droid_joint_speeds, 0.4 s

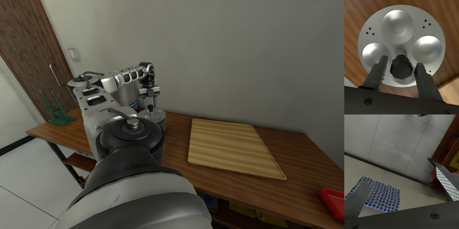R joints 3 143 23 79 -36 116 -168, 303 -353 514, 0 0 -100, 0 100 0, 110. L joints 82 118 -79 77 -87 95 55, 135 694 178, 0 0 -100, 100 9 0, 45. Torso joints 406. Base. Head 72 31. Camera 68 86 483, 27 82 -51, 95 -31 0

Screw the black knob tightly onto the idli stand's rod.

[0.00, 0.00, 0.00, 0.00, 0.00, 0.00, 0.00, 0.00, 0.00, 0.00, 0.00, 0.00, 0.00, 0.00, 0.02, 0.90, 0.000, 0.000, 0.000, 0.000, 0.00, 0.00]
